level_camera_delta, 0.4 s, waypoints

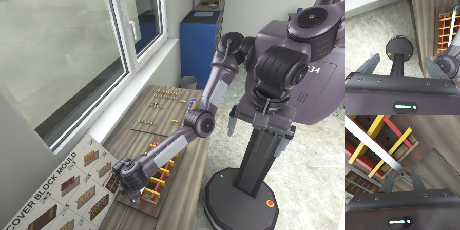R -198 759 345, 0 100 0, 46 0 -89, 41. L 191 374 306, 0 100 0, -80 0 60, 110. Base. Camera 854, -4 66 75, 100 5 0

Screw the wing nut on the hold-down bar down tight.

R500499500500499500511 L500500500500500500500 B499500500
